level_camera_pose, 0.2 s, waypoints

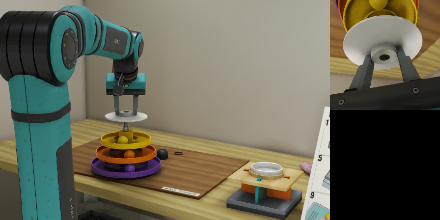R -113 317 1496, -3 90 44, -100 -1 -6, 41. Camera 507, 0 21 98, 100 -1 0
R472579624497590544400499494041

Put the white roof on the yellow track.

R472584624497590544400499494037
